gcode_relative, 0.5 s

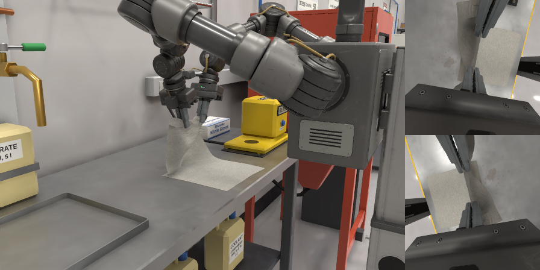R 513 -39 166, 1 35 -94, 100 -4 0, 3. L 516 51 165, -2 -34 -94, -100 5 0, 3. Camera -139 979 405, 52 -82 -24, -85 -53 0

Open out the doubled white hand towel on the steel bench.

T1 G91 G1 X111.0 Y0.5 Z-21.3 A-0.3 B0.0 C0.2 S4.7
T2 G91 G1 X110.5 Y0.7 Z-21.3 A0.0 B0.0 C0.0 S6.1
